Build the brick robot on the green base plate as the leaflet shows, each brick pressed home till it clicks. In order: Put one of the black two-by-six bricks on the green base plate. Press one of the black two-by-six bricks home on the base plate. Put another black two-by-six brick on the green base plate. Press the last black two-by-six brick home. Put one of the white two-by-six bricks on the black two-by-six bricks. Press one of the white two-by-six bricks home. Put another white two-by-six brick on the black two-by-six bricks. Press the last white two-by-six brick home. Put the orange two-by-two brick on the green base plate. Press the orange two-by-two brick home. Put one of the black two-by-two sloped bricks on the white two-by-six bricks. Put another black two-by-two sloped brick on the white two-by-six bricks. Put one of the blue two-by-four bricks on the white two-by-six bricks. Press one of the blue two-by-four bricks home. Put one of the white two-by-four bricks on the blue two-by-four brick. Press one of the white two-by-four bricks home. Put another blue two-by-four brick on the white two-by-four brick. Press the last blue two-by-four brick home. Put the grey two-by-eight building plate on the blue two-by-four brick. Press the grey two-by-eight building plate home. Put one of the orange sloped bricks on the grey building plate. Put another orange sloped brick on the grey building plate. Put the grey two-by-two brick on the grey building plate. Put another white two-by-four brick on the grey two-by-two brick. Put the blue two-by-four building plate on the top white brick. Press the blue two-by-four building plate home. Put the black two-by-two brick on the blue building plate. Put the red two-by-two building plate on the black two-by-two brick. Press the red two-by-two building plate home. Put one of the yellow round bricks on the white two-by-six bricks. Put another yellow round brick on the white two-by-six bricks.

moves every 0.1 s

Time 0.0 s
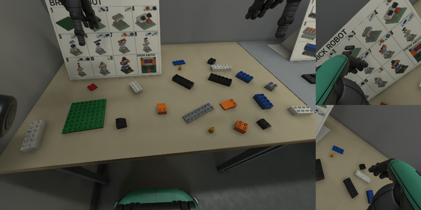C551 R564524330500600500497500600096t515488623i521606624m504606625r487607622l472604602e609540273 L449535343500600500504500400096t515512623i521394624m504394625r487393622l472396602e410550281 E498540

hold
R500496499 L500496499e498495499
R500489498e499490498 L500488499e499488497
R500480498501500500500e498483496 L500480498501500500500e503482495
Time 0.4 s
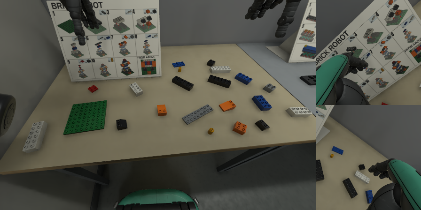C551 R564523331500600500497500600096t515488623i521606624m504606625r487607622l472604602e608541274 L449534344500600500504500400096t515512623i521394624m504394625r487393622l472396602e409551281 E498540

R500474497e496478496 L500474497e506478495
R500472498e494477499 L500472498e507476496
R500477500e495480498 L500477500e506478496
R500482501e497482496 L500482501e504481494
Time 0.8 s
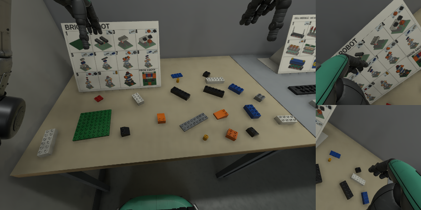C548 R564524335500600501497499600096t515488623i521606624m504606625r487607622l472604602e606542279 L449534349500600500504500400096t515512623i521394624m504394625r487393622l472396602e412552285 E498540

R499483501e497482496 L500483501e504481494
R500481501e496481496 L500481500e505481495
R500480500e496481497 L500481500e505481495
R500484501e496484497 L500484501e505483495
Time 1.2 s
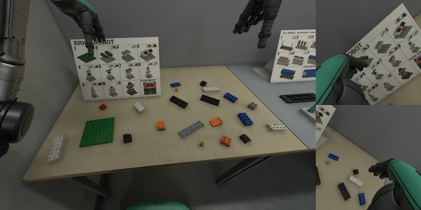C546 R564526340500600500497500600096t515488623i521606624m504606625r487607622l472604602e604545281 L449537353500600500504500400096t515512623i521394624m504394625r487393622l472396602e414554287 E498540

R500491502e497489496 L500492502e504489494
R500498502499500500500 Le503497497
hold
hold
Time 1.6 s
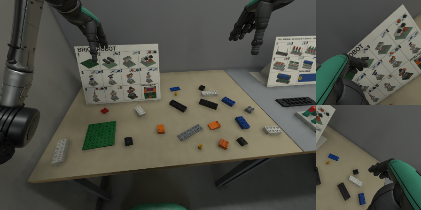C545 R564529342500600499497501600096t515488623i521606624m504606625r487607622l472604602e603546282 L449540355500600500504500400096t515512623i521394624m504394625r487393622l472396602e415556287 E498540

L500498500500500500500
hold
R500499498 B500498501
B502490507
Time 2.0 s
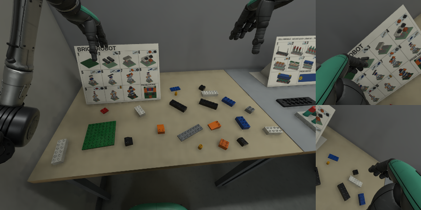C545 R564529342500600500497500600096t515488623i521606624m504606625r487607622l472604602e604546282 L449540355500600500504500400096t515512623i521394624m504394625r487393622l472396602e415555287 E498540

R501500500 B504477516
B506464525
B508454532
B510448536
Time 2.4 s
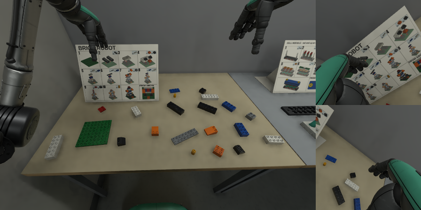C545 R564529342500600500497500600096t515488623i521606624m504606625r487607622l472604602e601546280 L449540355500600500504500400096t515512623i521394624m504394625r487393622l472396602e413555288 E498540

B511445539
B510445539
B509449536
B508456531
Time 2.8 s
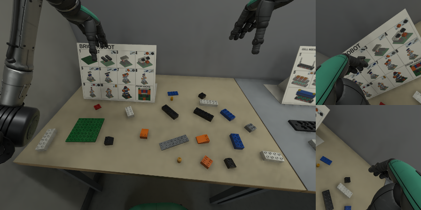C545 R564529342500600499497501600096t515488623i521606624m504606625r487607622l472604602e601546280 L448540355499600500504500400096t515512623i521394624m504394625r487393622l472396602e413555287 E498540

B506465524
B504478515
B502491506
hold
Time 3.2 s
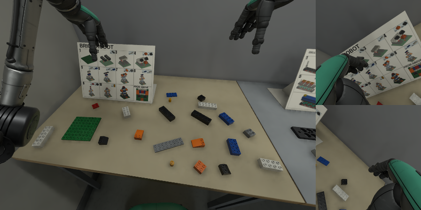C545 R564529342500600499497501600096t515488623i521606624m504606625r487607622l472604602e602546281 L448540355499600500504500400096t515512623i521394624m504394625r487393622l472396602e414555286 E498540

hold
hold
hold
hold
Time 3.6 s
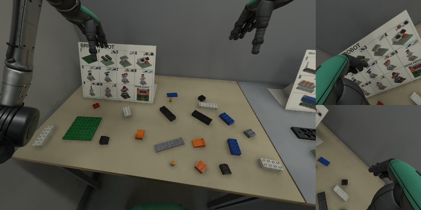C545 R564529342500600500497500600096t515488623i521606624m504606625r487607622l472604602e603546282 L448540355500600500504500400096t515512623i521394624m504394625r487393622l472396602e415555287 E498540

hold
hold
hold
hold
